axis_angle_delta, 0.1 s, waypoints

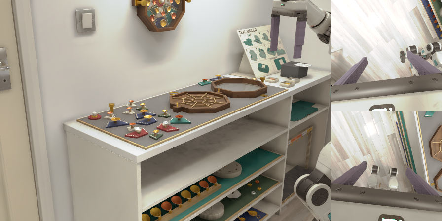R 438 11 312, 0 0 -100, 0 -100 0, 128. L 316 423 245, 1 0 -100, 0 -100 0, 128. Base. Camera 1218 1150 550, -28 -90 -32, -95 30 -1

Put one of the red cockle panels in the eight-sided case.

right position: 0.2 0.0 -0.1; rotation: 0.01 0.99 0.12 0.2
left position: 0.1 0.0 -0.1; rotation: -0.01 1.00 -0.05 0.2
base: 5.5 0.0 0.0
